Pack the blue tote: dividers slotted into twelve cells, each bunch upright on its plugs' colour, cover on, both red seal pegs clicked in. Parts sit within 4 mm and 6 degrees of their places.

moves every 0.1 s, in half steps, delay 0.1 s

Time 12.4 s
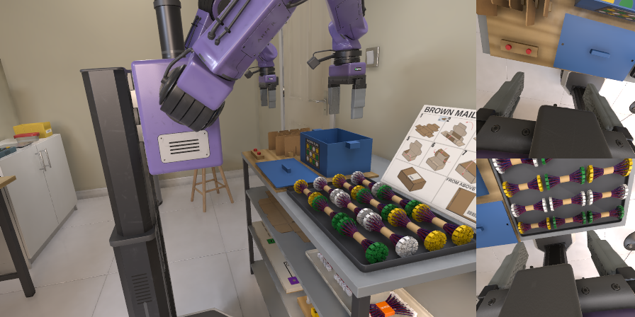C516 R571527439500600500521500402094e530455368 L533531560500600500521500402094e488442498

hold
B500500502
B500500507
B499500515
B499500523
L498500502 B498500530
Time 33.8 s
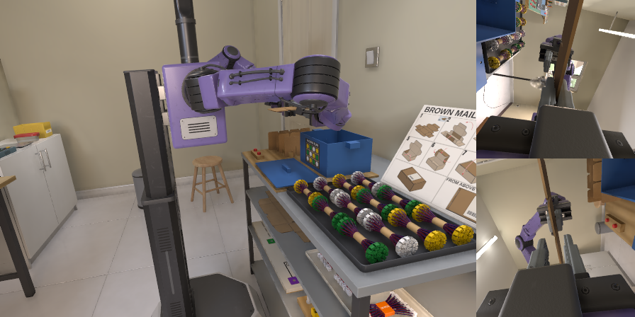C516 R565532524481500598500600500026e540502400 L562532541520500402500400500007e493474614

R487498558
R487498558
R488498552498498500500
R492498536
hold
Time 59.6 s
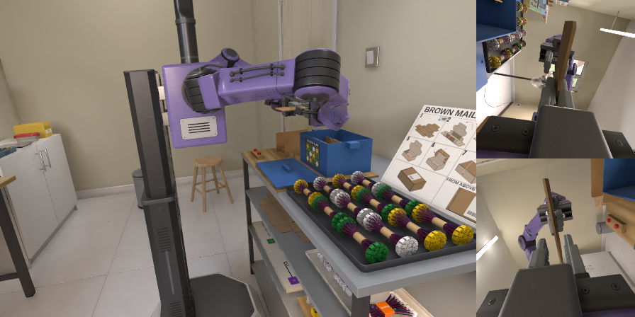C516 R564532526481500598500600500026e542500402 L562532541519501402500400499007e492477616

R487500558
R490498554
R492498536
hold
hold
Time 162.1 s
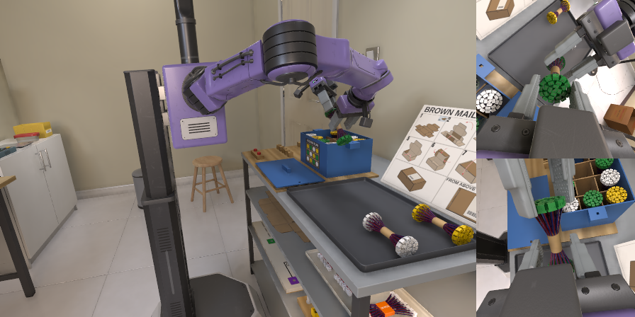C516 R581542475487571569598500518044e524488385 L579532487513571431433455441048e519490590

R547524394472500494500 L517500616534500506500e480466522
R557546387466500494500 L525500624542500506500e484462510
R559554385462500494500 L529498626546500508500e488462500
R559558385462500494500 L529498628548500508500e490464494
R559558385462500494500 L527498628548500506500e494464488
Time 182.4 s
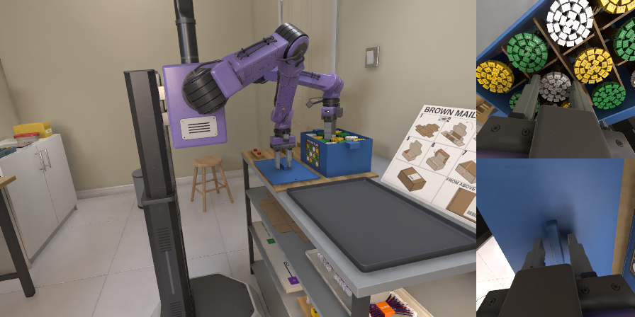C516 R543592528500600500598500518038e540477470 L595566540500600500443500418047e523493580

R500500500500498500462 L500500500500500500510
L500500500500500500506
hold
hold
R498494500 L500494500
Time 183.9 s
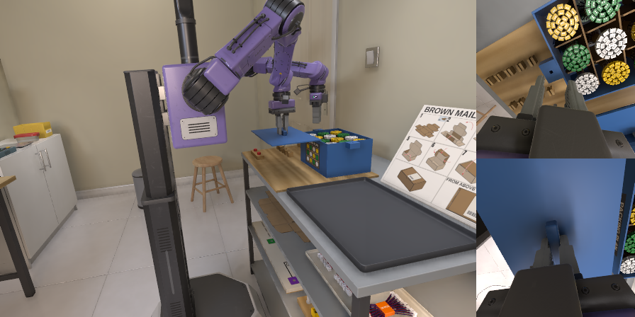C516 R543556528500600500598500519015e534459456 L588553566500600500457500409034e512485600

R608476495496500504500e530536494 L447510616500476500500
R604492495496500504500 L431516601502476502500
R570500495 L407522567502478502500e415502571
R534500496 L388526533500482502500e411506567
L374528501500484500500e407508561
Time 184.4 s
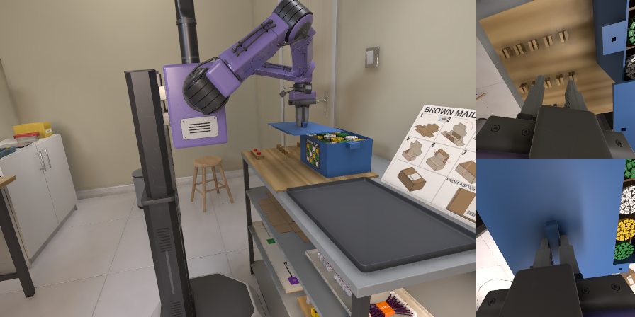C516 R563549527497600497598504518015e538464454 L573557590500600500476500403034e497484616

L372528483500488500500e412510551
L372530475500488502500e416516543
L374532473500490502500e414522539
L374534471500490502500e414530535
L374534471500490502500e414538531
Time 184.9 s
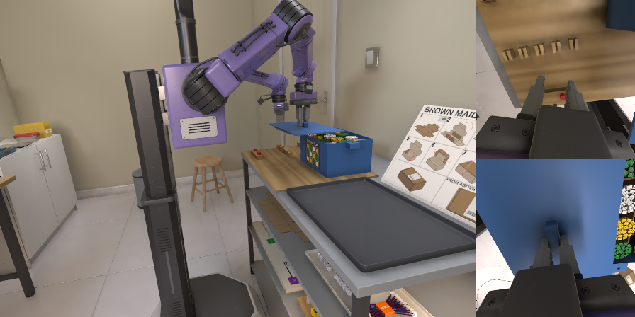C516 R563549527497600497598503518015e538465454 L546563587501600500485500401034e478487627

L378540471500490502500
L388552475500490502500
L418570481
L450578488500496502500
L478560494
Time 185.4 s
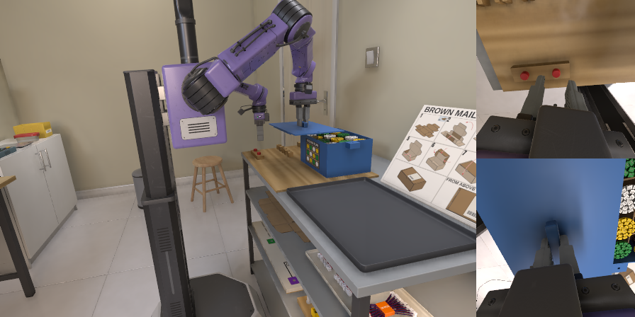C516 R563549527498600497598503518015e538465454 L524575582500600500492500400034e461496633

hold
hold
hold
hold
hold
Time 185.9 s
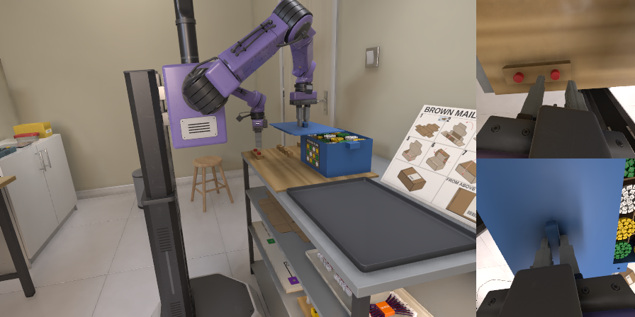C516 R563549527498600497598503518015e538464454 L522580581500600500492500400034e462498633

R530502504 L500514500
R562504509 L498528500
R596508513 L498540500
R614512515 L500542500
R620514517 L500540500
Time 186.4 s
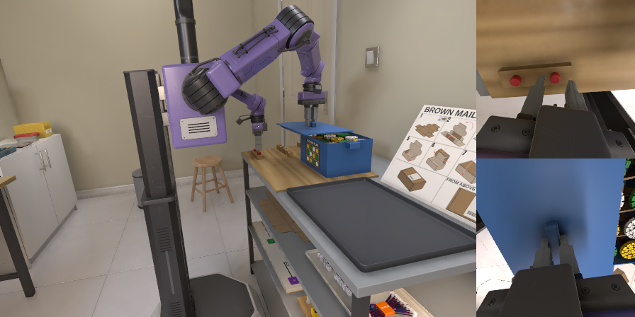C516 R574550528497600497598504518015e540469457 L522585581500600500492500400034e463498633

R616514515 L500534500
R592520513 L498522498
R564526509 L498512500
R536534504
R518534502 L500500500500500498466
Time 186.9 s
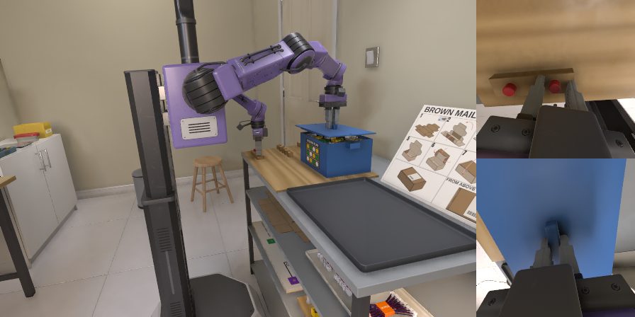C516 R594555531497600497598504518015e543484468 L522591581500600500492500400034e466498632

R508526504
R506512508 L500498498500500500500
R506504510
R506498510 L500496498
R504500506 L500478498
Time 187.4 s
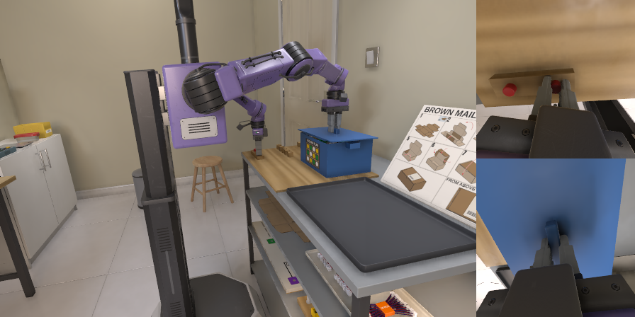C516 R597559533497600497598503518015e543489472 L522591581500600500492500400016e466498632

R502500504502500498500 L500454500
R500502502 L504424500e466500504
R498504500504500498500 L510402502
R498504500504500498500 L530392506
R498504500504500498500 L552392508
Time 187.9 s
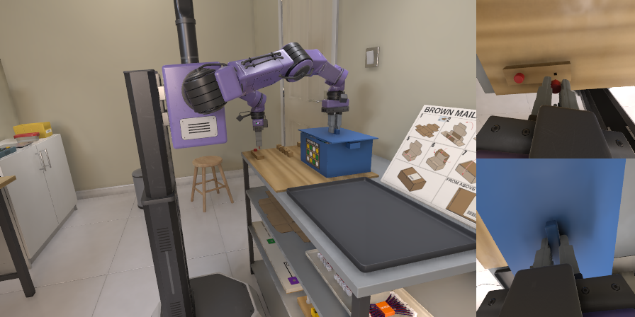C516 R597559533499600498598502518015e543490472 L523577582500600500492500400016e461498633

R498504498 L568394511
R498504498502500498500e506498486 L578396513
L586404507
L594414501
R500500498 L606434487e584448461
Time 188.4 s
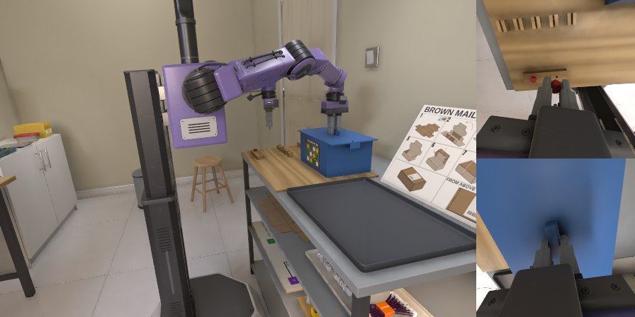C516 R597560533500600500598500518015e544489469 L536557584500600500492500400016e468487630

L614454475
L620478465
L622492459
L622500455e607496431
L622502453
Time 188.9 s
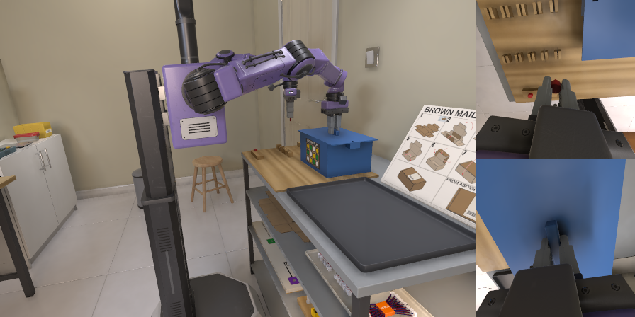C516 R597560533500600500598500518015e544489469 L563548578499600500492500400016e489477619

L622504453
L618508455
L596526463
L570542475
L538538488
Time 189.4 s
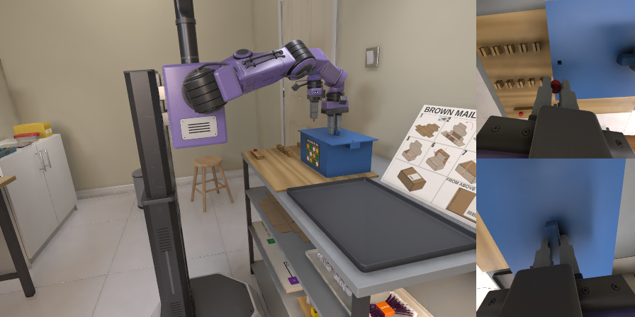C516 R597560533500600500598500518015e544489469 L587550568499600500492500400016e510480601

L518524496
hold
hold
hold
L498508502e500510506
L498516502
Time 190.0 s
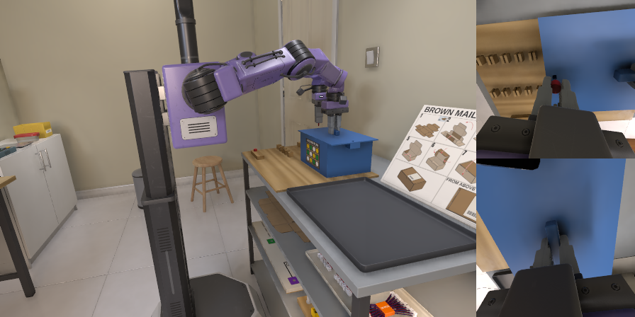C516 R597560533500600500598500518015e544489469 L591554567500600500492500400016e514483597

L498522502
L500522502
L500522500
L500518500
L498512500
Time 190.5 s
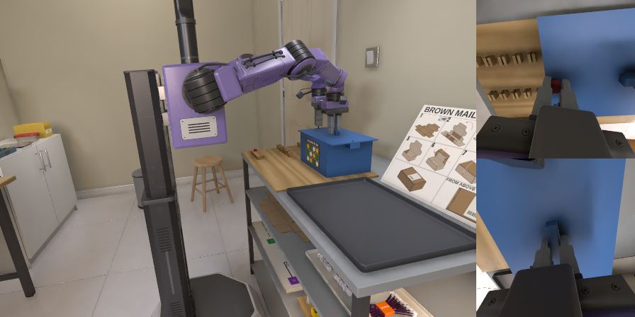C516 R597560533500600500598500518015e544489469 L590558567500600500492500400016e514486598

hold
hold
hold
L500514500
L500518500
L500524498
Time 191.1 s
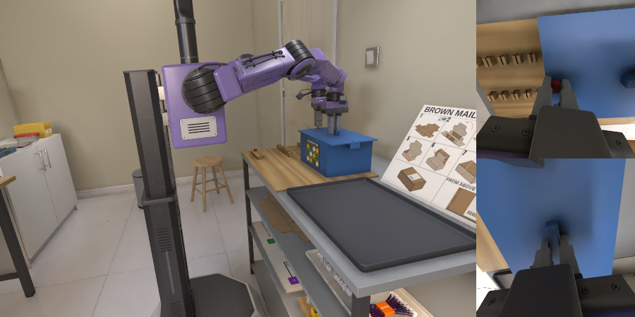C516 R596560533500600500598500518015e544489469 L590558568500600500492500400016e514486598

L500522498
L500526498
L500530500
hold
hold
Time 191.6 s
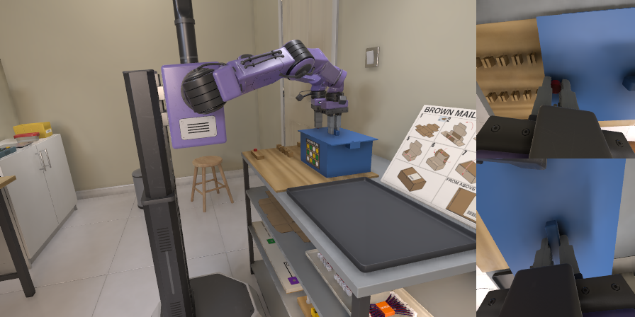C516 R596560533501600500598499518015e544489469 L590560568501600500492500400016e514486597

L500522500
L500510500
L500502500
L500498498
L500496498
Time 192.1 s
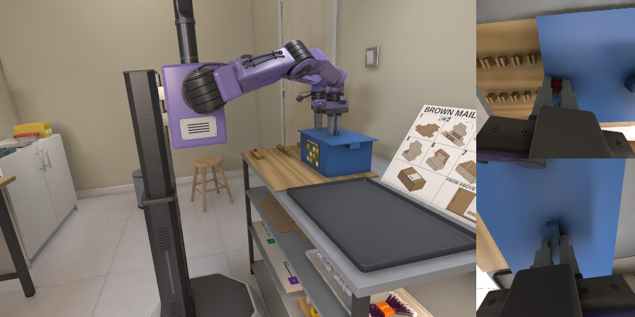C516 R596560533500600500598500518015e544489469 L590561568500600500492500400016e514487598

hold
hold
R500502500500502500521 L500496498500500500518
hold
hold
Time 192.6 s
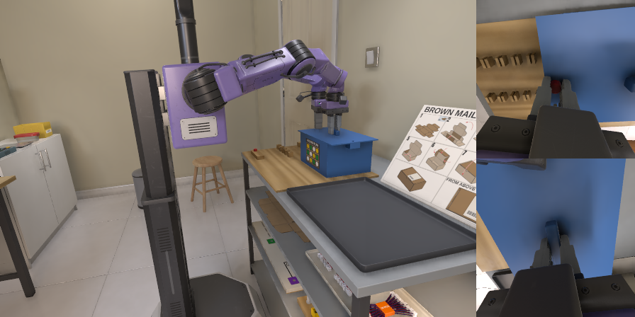C516 R597560533500600500598500518033e544489469 L590561567500600500492500400032e514486597

hold
R500494500 L500496502
R500464498 L494470504e490490510
R498432490500504500500 L482444510e478476520
R492422460500516500500 L448442528e452466550
R483432428500530500500 L414462545e427468573
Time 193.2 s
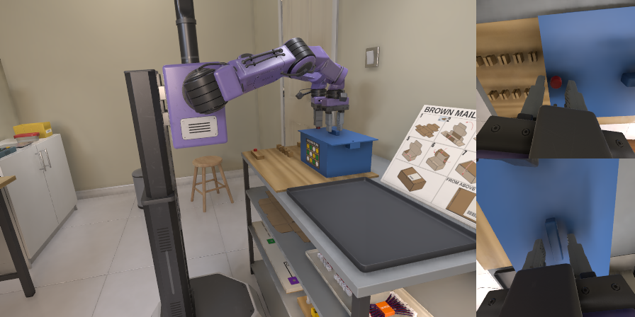C516 R597556532500600500599500517036e544486468 L590556568500600500492500400034e513484599

R481454402500542500500 L389484557e409476589
R479472390500548502500 L383496559e399488589
R479484386500550502500 L381504559498502500500
R479488384500550502500 L379510559498506500500
R477488384500548502500 L379520557498510498500
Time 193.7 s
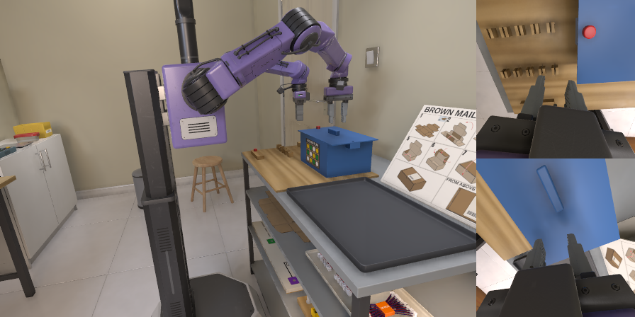C516 R593546513500600500599500489036e543470449 L569551579501600500492500400034e494480616

R477488386500550502500 L380530551498516494500
R477488386498550502500e465460412 L380540545498522492500e365570563
R477488386498550502500 L382548541498528488500
R479488386498550500500 L384552539498530488500
R479488384500548500500 L386554535496530486500
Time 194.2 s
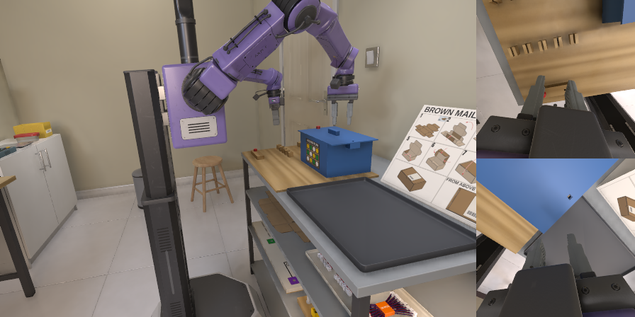C516 R588543489500600500589500454036e536460430 L543558590507600498479499402034e467491631

R479488384500550500500 L390562533496528488500
R477488386500548502500e449484426 L400572529496526488500
R479490394498546502500e451488434 L426584521498520492500
R483492408498540502500 L456588514
R491496438498526502500 L480564506
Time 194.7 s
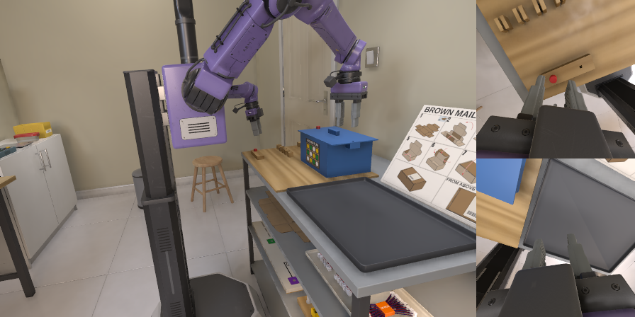C516 R584540465500600501567500426036e525455413 L521571597516598493460499408034e434516630

R496498468
hold
R500500498500502500500
hold
L500500500
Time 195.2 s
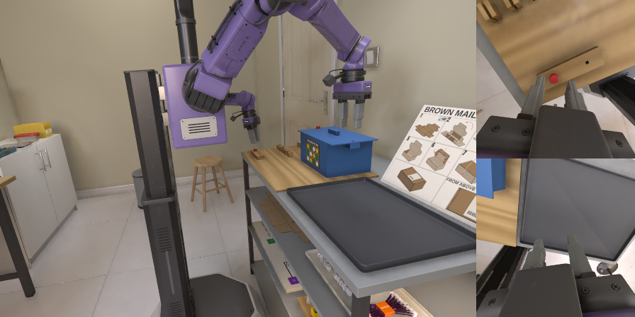C516 R582540457500600500558500419036e521454409 L519580598516598493459500409034e431519628

hold
L500508500
L500522500
L500536502
L500542502
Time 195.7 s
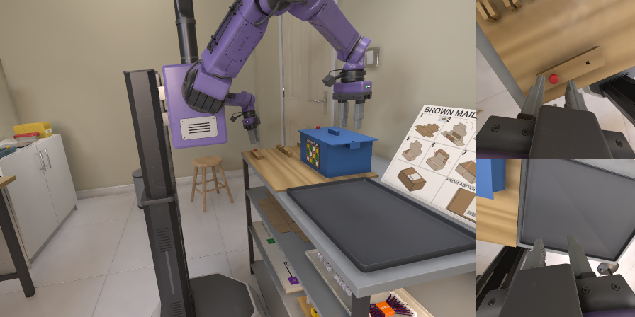C516 R582540457500600500558500418036e521454409 L519581598516598493459500409034e431518628

L500542500
L500536500
L500528500
L500516500
L500508500
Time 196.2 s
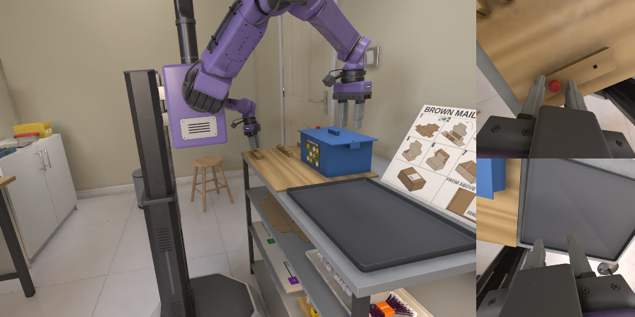C516 R582540457500600500558500418036e521454409 L519589598515599493459500409034e433517629

hold
hold
hold
L500500500500502500466
hold
hold
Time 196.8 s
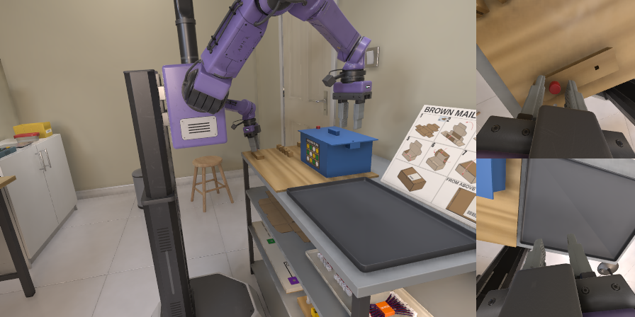C516 R582540457500600500558500418036e521454409 L519590598516598493458500409032e433517629

hold
L500486500
L500464500
L504432500
L510404500
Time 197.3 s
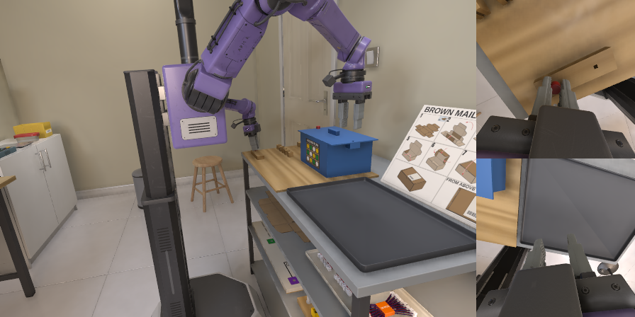C516 R582540457500600500558500418036e521454409 L519588598516598493458500409016e432517629

L526388504
L550386508
L572388513
L584390511500500500500
L590396497
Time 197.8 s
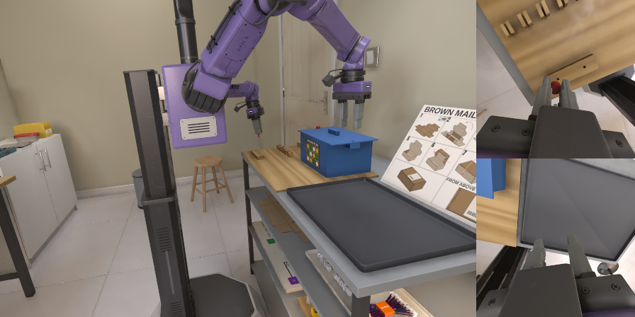C516 R582540457500600500558500418036e521454409 L526566600515599493458500409016e438512631

L594406475
L592430445
L589456415
L581480395
L577494385
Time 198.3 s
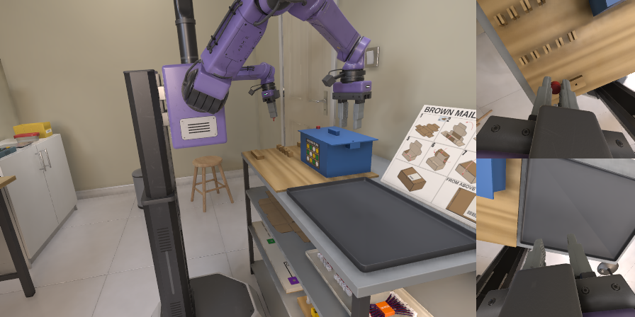C516 R582540457500600500558500418036e521454409 L546548593515599493458500409016e461492632

L573500381
L573502379e617452439
L573502381e611464433
L573504379e609474425
L571504381e603480417
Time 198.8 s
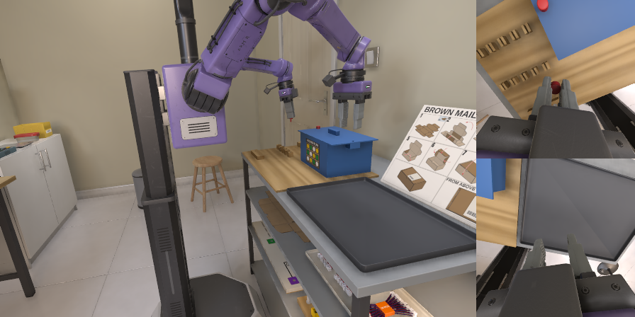C516 R582540457500600500558500418036e521454409 L562547568515599493458500409016e487478620

L571504379e597488411
L573502381e591494405
L573502381e585502399
L573502381e579510393
L573502381e571518389
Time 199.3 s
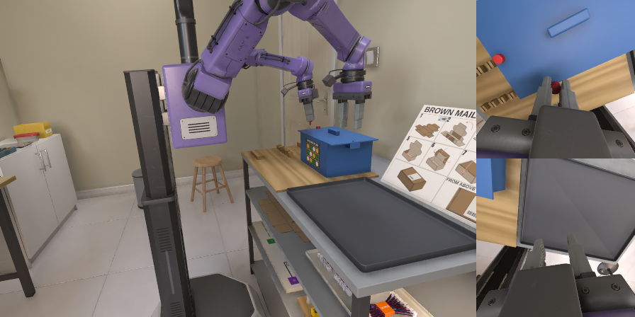C516 R582540457500600500558500418036e521454409 L577547542515599493458500409016e508475600

L573502383e565524383
L573502383e557532377
L573504383e549542368
L575504383e539550354
L567514395e527560360
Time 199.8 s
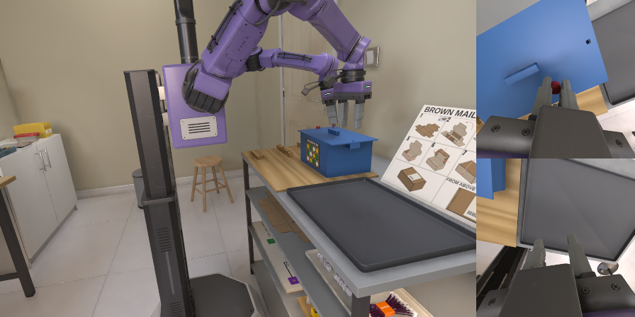C516 R582540457500600500558500418036e521454409 L593547516515599493458500409016e522480574

L553534416e517568380
L534542446
hold
L508514496
hold
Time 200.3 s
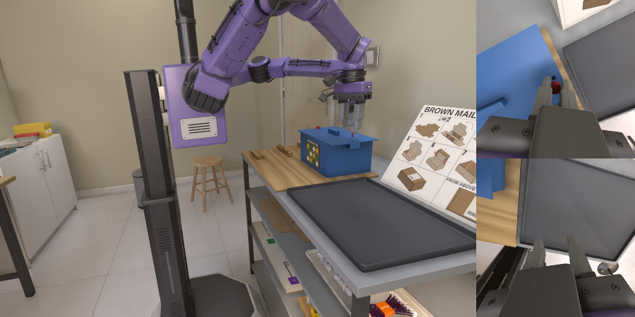C516 R583540457500600500558500418036e521454409 L603553499515599493458500409016e525492550

hold
hold
hold
hold
L500500502
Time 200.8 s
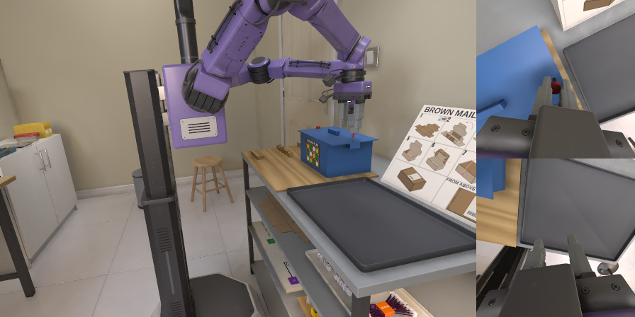C516 R582540457500600500558500418036e521454409 L603553499516598493458500409016e525493550

L502500502
hold
hold
hold
hold
L500508502
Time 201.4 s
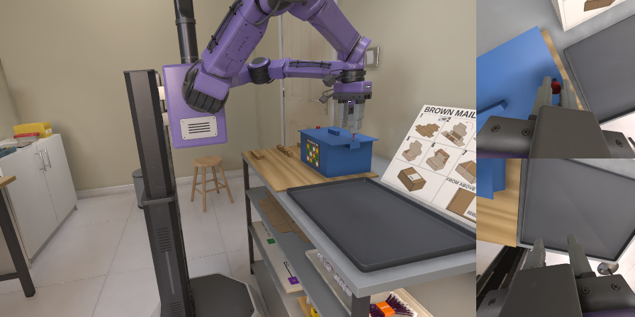C516 R582540457500600500558500418036e521454409 L604553499516598493458500409016e525493550

L500518502
L500522502
L500522500
L500520500
L498518500
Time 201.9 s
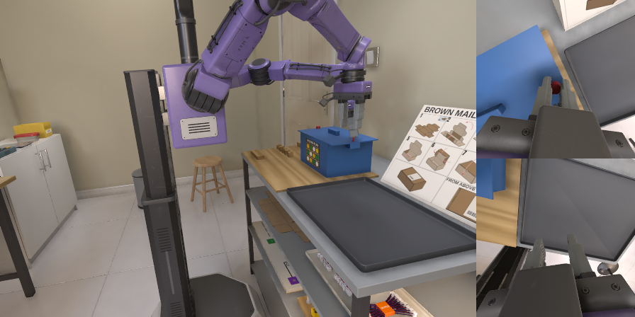C516 R582540457500600500558500418036e521454409 L604557499516598493458500409016e526494550

L498512500
R500500500 L500510500
hold
hold
hold
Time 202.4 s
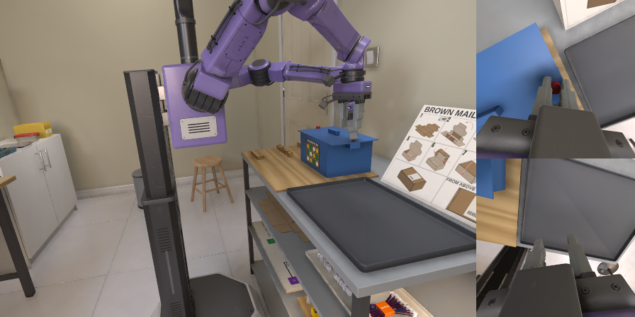C516 R582540457500600500558500418036e521454409 L603558499516598493458500409016e526495550

L502508500
L502514500
L502518500
L502522500
L502526500
L502530500
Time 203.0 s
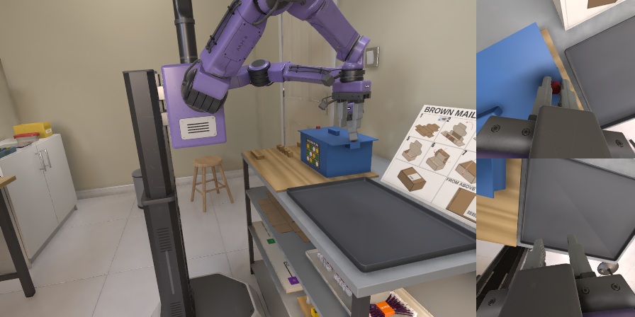C516 R582539457500600500558500418036e521454409 L603559499516598492458500409016e526496550

hold
hold
L502516500
L502510500
L502504500
L502498500
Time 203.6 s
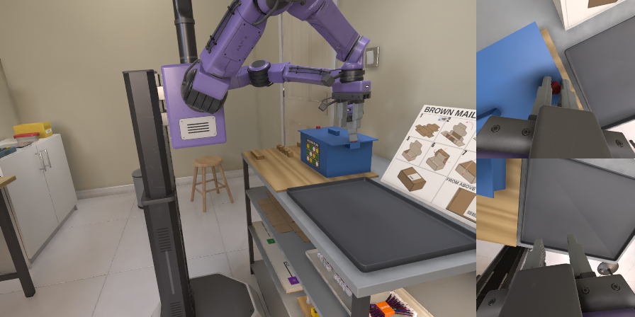C516 R582539457500600500558500418036e521454409 L603560499516598492458500409016e526496550

hold
hold
hold
L500496500500500500524
hold
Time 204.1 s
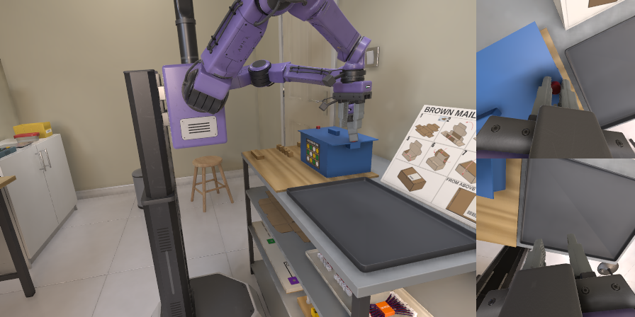C516 R582540457500600500558500418036e521454409 L604560499516598493458500409016e526496550

hold
hold
L500494500
L496466502
L488434504
L460424518e491432562
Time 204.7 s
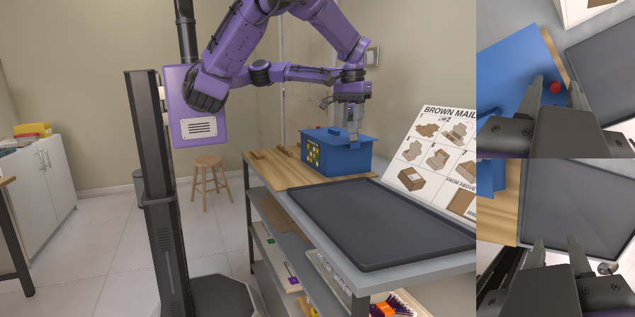C516 R582540457500600500558500418036e521454409 L604558499516598493458500409040e526495550

L428432529e483416596
L398448543e473410618
L380458549e459412618
L380468549e453426606
L388474543e451440588
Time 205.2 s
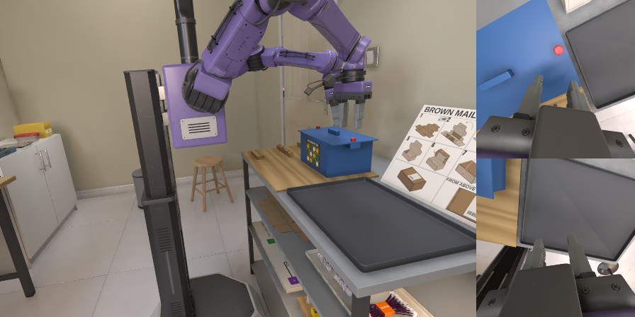C516 R582540457500600500558500418036e521454409 L589545505517598493458500409040e521478569

L422482531e465462558
L456492516
hold
hold
L500500500
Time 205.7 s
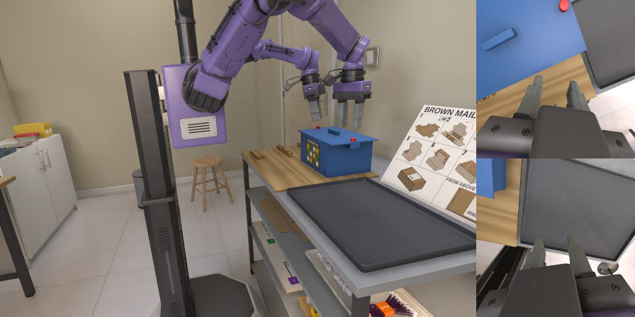C516 R582539457500600500558500418036e521454409 L573541512516598492458500409040e515469581

hold
hold
hold
hold
hold
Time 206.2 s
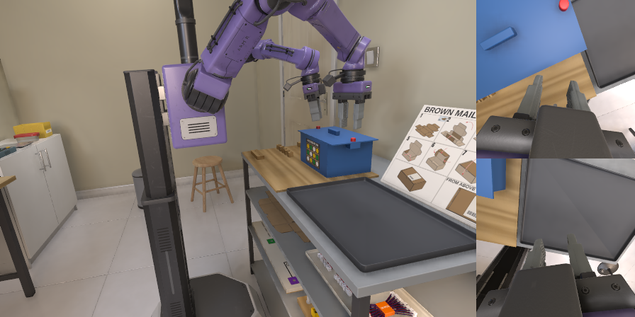C516 R582540457500600500558500418036e521454409 L573541512516598493458500409040e515469581

hold
hold
hold
hold
hold
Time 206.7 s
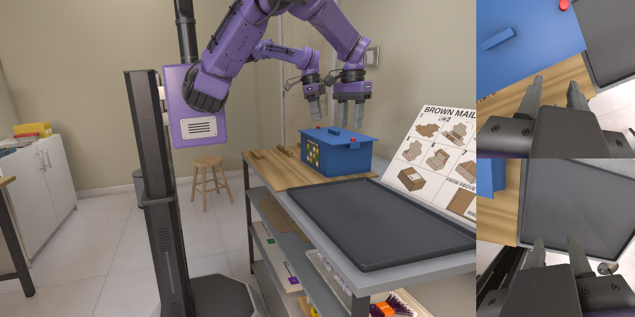C516 R582540457500600500558500418036e521454409 L573541511516598493458500409040e515469581

hold
hold
hold
hold
hold
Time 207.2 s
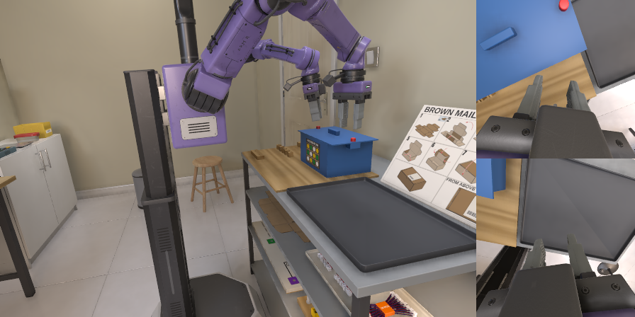C516 R582540457500600500558500418036e521454409 L573541511516598493458500409040e515469581

done
